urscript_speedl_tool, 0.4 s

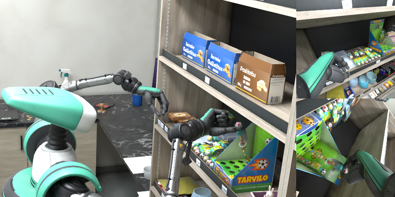R 320 535 1439, 100 -4 0, 0 0 100, 9, tips 15 29 124, 16 64 126, 7 44 67, -10 41 60, -22 40 55. L 85 621 1790, 37 81 -46, -93 30 -22, 5, tips 15 -37 125, 21 -57 125, 4 -57 125, -13 -57 122, -28 -60 109. Base. Camera 745, 2 30 95, 100 -5 0

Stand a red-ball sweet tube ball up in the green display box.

speedl(in_tool([0.003, 0.015, 0.054, 0.00, 0.00, 0.00]), a=5) # right
rq_move(255) # right
set_thumb([0.000, 0.000, 0.000]) # right
set_index([0.000, -0.003, -0.002]) # right
set_middle([0.000, 0.000, 0.000]) # right
set_ring([0.000, 0.000, 0.000]) # right
set_little([0.000, 0.000, 0.000]) # right
speedl(in_tool([0.000, 0.000, 0.000, 0.00, 0.00, 0.00]), a=5) # left
rq_move(241) # left
set_thumb([0.000, 0.000, 0.000]) # left
set_index([0.000, 0.000, 0.000]) # left
set_middle([0.000, 0.000, 0.000]) # left
set_ring([0.000, 0.000, 0.000]) # left
set_little([0.000, 0.000, 0.000]) # left
set_base([0.000, 0.000, 0.000])
